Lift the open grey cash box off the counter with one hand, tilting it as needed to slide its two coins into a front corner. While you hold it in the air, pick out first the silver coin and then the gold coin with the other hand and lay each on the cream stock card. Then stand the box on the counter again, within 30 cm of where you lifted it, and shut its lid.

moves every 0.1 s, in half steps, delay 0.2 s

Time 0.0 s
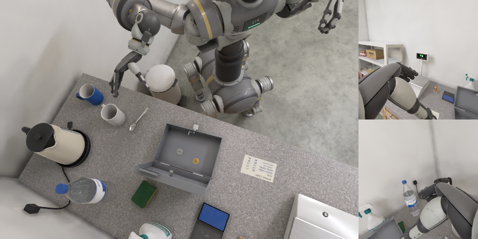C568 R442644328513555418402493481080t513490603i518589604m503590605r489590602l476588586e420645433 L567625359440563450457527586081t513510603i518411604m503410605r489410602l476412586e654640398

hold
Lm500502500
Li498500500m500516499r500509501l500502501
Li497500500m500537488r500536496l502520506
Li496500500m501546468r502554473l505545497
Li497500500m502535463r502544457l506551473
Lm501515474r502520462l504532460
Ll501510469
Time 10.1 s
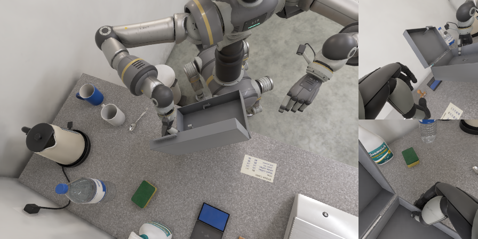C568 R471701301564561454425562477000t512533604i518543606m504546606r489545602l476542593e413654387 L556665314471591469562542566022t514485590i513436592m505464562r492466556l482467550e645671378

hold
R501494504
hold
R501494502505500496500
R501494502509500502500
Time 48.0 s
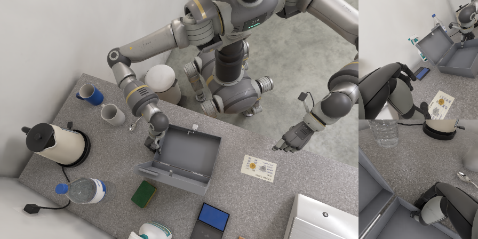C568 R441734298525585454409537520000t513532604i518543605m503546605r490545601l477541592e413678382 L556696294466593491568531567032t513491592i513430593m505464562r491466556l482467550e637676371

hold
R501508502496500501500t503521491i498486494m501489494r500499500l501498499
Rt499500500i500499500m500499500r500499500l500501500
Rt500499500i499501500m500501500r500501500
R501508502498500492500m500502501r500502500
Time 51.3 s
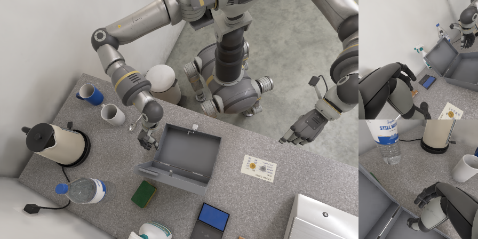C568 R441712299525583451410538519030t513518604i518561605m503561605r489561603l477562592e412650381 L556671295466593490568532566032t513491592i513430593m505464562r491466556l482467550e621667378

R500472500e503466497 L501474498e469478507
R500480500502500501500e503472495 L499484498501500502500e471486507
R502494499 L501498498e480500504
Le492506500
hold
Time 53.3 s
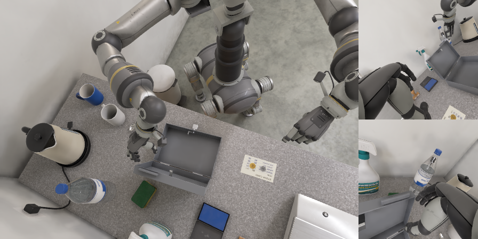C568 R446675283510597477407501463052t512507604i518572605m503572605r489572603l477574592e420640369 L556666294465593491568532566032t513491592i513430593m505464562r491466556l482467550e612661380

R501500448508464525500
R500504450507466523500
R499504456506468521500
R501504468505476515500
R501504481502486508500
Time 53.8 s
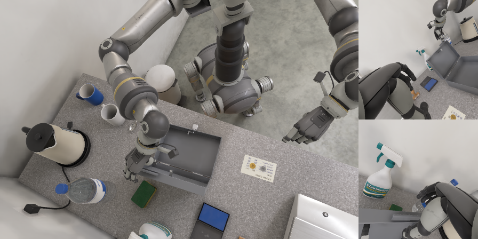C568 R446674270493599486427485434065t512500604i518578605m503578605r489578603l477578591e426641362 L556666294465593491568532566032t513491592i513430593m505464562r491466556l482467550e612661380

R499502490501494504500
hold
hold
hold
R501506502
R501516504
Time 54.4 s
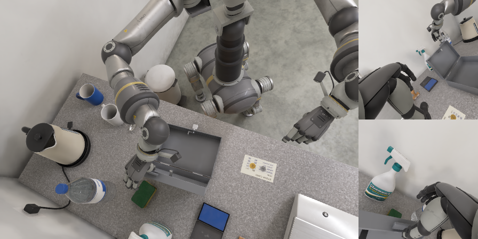C568 R446675266488598487434482427065t512500604i518578605m503578605r489578603l477578591e428642359 L556665294465593491568532566032t513491592i513430593m505464562r491466556l482467550e612661380

R502530508
R503540511t500501500
R505544515
R508538520498500501500t500502500i500498500m500498500r501499500l499498501
R517516541497500503500t500502500i500499500m500499500r501496500
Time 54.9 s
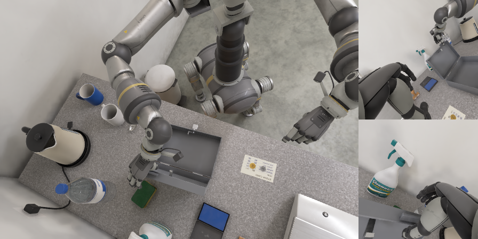C568 R447682268488598487434482427065t512500604i518578605m503578605r489578603l477578591e427643360 L556665294465593491568532566032t513491592i513430593m505464562r491466556l482467550e612661380

R523494562495500504500t501511501i499494501m500497500r500495500l500497501
R526486574495500504500t501526498i499486500m500493499r500498500
R527492575493500506500t502531495i499483499m500491499r500497500
R524502574490500509500t502533490i500481497m500487498r500496500
R521512575489500512500t499483501i501508500m500501501r500495500
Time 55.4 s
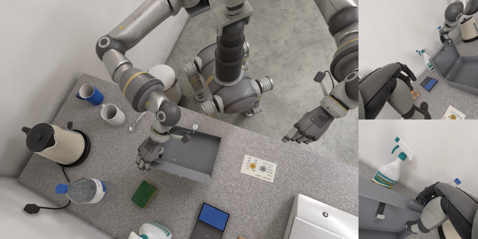C568 R451684280486598483435478427048t513512605i517571606m503574605r490576602l477575592e422643367 L556665294465593491568532566032t513491592i513430593m505464562r491466556l482467550e612661380

R519520576485500513500t499474503i501512500m500504501
R518528574484502515500t499480502i500506500m500497501r500490499l500492500
R516536568484502515500t500493500m500498500r500496500l500496500
R515546562484500515500t500499500i499500500m500501500r500501500l500501500
R514552559484500515500t500498500i500504500m500506500r500507500l500505500
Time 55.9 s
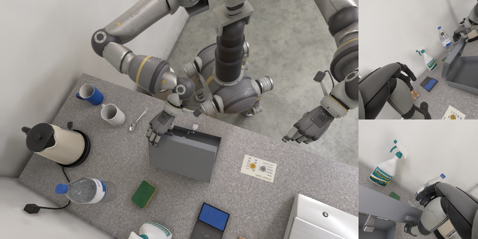C568 R457688302473591469439459432050t512507604i518570605m503568605r490568602l477570592e417643374 L556665294465593491568532566032t513491592i513430593m505464562r491466556l482467550e612661380

R514556554484500515500t500500501i500502500m500503500r500504500
R514560548484500515500t500499500i500502500m500502500r500503500l500502499
R516558539485500513500m500501500
R515542523490498507500t500501500e517544493
R508526512495500504500t501502500e504548513
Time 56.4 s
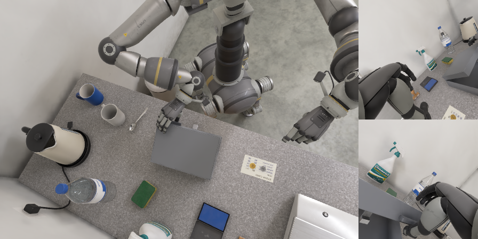C568 R460701316462582457445442439055t512504605i518572605m503572605r490573602l477574592e419651372 L556665294465593491568532566032t513491592i513430593m505464562r491466556l482467550e612661380

R503518510497502503500t501503500e500556527
R504518507497500505500t502503500e500558534
R502518508497500505500i500498500m500499500r500499500l499502499e500554535
R499524511495502506500t501503500i500500501m500500499r499500500l499503499e504544526
R501530510493502506500i500501500m500500499r499500500e507538517
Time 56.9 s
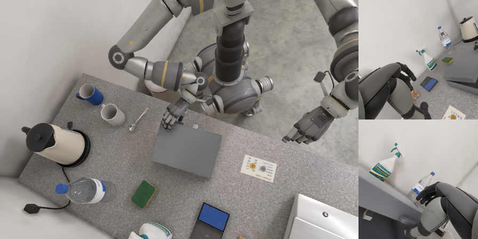C568 R463710320457576451449435443056t512504604i517573605m503573605r490573602l478573592e421665376 L556665294465593491568532566032t513491592i513430593m505464562r491466556l482467550e612661380

R504528507493500504500i500501500m500501500r500501500l499503499
R504526505495500504500r501500500
R501524502497500503500t499504500
R501524502
R500518500498500501500
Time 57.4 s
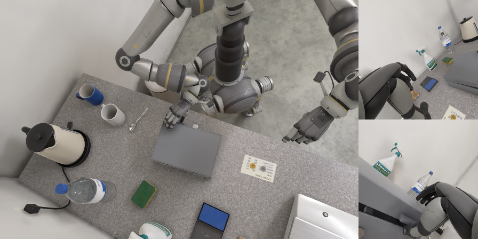C568 R463717322453571448452430447056t513504604i517573605m503573605r490574602l478572592e423675380 L556665294465593491568532566032t513491592i513430593m505464562r491466556l482467550e612661380

R500510500
Rt500499500
R500502500
hold
hold
Rt500499500
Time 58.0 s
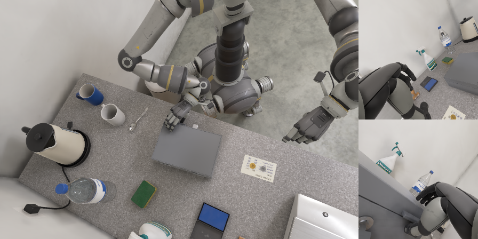C568 R463720322453571447452429448054t512507604i517573605m503574605r490573602l478572592e424677381 L556665294465593491568532566032t513491592i513430593m505464562r491466556l482467550e612661380

hold
hold
R499500498
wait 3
R502500506t500499500i500501500r500501500l499503499
R503500511t500498500m500501500l499504499
R508498520t500497500i500503500m500502500r500503500l499505498e499520525
R510490526t500499500i500501500m500501500r500501500l500503499e498530540
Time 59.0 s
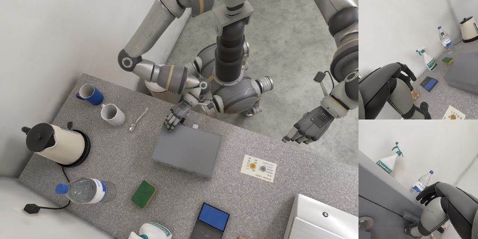C568 R463720322453571447452429448055t512506604i517573605m503574605r490573602l478573592e424677381 L556665294465593491568532566032t513491592i513430593m505464562r491466556l482467550e612661380

R504464522t500496500i500504500m500504500r500504500l500505498e491518538
R498436507t501499500i500501500m500501500r500501500l500503499e485502532
R480424496505500496500t501496500i500504500m500504500r500504500l499505498e473480529
R460424491512500492500t500499500i500501500m500501500r500501500l499502499e461456529
R448430488514500490500t500495500i500504500m500504500r500504500l499504498e453436525
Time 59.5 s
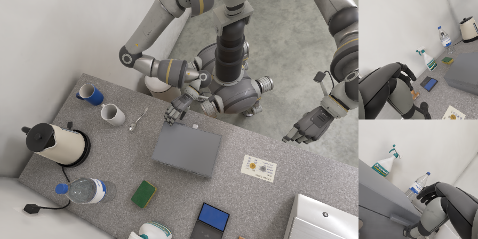C568 R464713327453571447452429448062t512502604i517577605m503577605r490577602l477577591e423681389 L556665294465593491568532566032t513491592i513430593m505464562r491466556l482467550e612661380

R444436488513500488500t500499500i500501500m500501500r500501500l500502499e452410514
R457450488511500488500t500496500i500503500m500504500r500504500l499505498
R472466490506500492500t500494500i500506500m500506500r500506500l500506497
R486482494503500497500l499506497
Rt500497500l500504498
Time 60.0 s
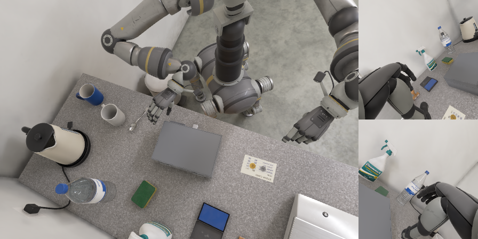C568 R453696325460580455447440440068t513499604i518580605m503580605r490580602l477578591e411662394 L556665294465593491568532566032t513491592i513430593m505464562r491466556l482467550e612661380

R498498501l499504498
hold
hold
hold
hold
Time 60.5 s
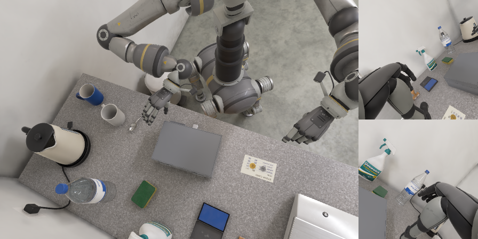C568 R450693324462582457445443439080t512493604i518586605m503585605r490586602l477583588e410660395 L556666294465593491568532566032t513491592i513430593m505464562r491466556l482467550e612661380

hold
hold
hold
hold
hold
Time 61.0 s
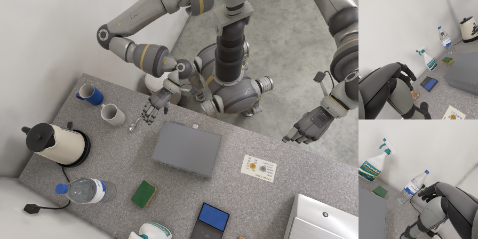C568 R450693324462582457445443439080t512493604i518586605m503585605r490586602l477584588e410660395 L556665294465593491568532566032t513491592i513430593m505464562r491466556l482467550e612661380

hold
hold
hold
hold
hold
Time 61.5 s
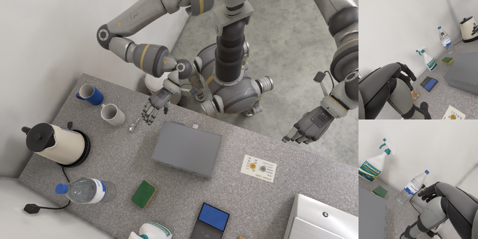C568 R450693324462582457445443439080t512493604i518586605m503585605r490586602l477584588e410660395 L556665294465593491568532566032t513491592i513430593m505464562r491466556l482467550e612661380

done
